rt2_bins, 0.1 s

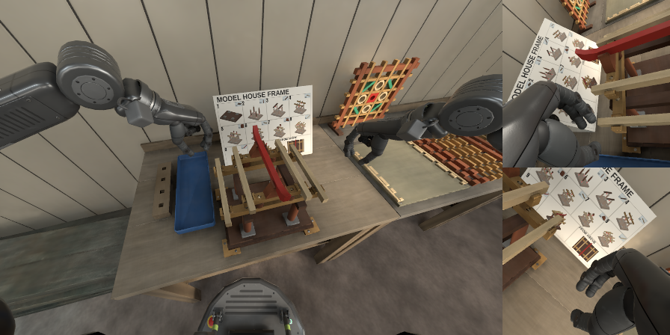R 432 -290 1023, 0 0 -100, 90 43 0, 23, tips 15 28 125, 24 66 126, 6 66 126, -10 40 66, -21 39 59. L 424 136 1061, 0 -3 -100, -67 74 -2, 23, tips 15 -28 124, 24 -66 125, 7 -66 125, -10 -41 66, -21 -40 59. Base. Head 0 45. Camera 105 -1 1350, 66 0 -75, 0 -100 0

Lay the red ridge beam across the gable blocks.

0 128 128 128 128 128 128 192 128 128 128 128 128 128 128 128 128 128 128 128 128 128 128 128 147 123 128 127 142 192 128 128 128 128 128 128 128 128 128 128 128 128 128 128 128 128 128 128 128 128
